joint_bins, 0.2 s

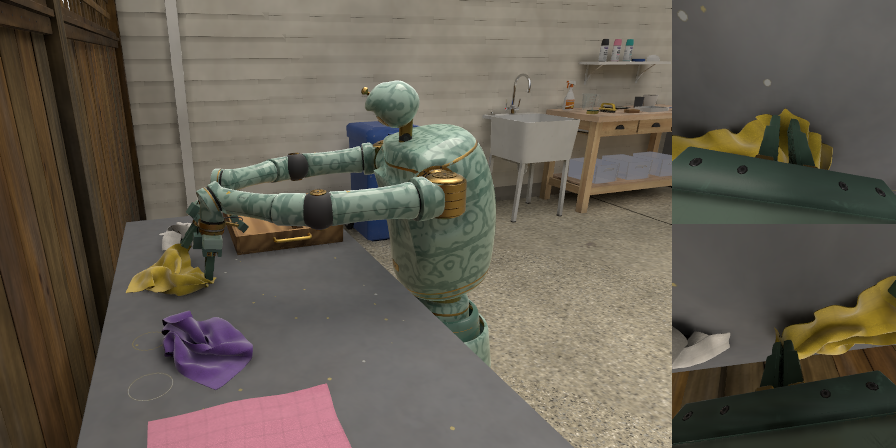R joints 102 9 -84 54 84 -67 47, 787 -42 55, 58 21 -79, -34 94 0, 2. L joints 104 7 -87 44 111 -101 76, 718 101 15, 14 1 -99, -13 99 -1, 12. Torso joints 165. Base. Camera 603 1295 563, -18 -93 -33, -98 19 0

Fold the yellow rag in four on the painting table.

128 128 128 128 128 128 128 7 128 129 128 130 128 127 129 19 128 128 128 128
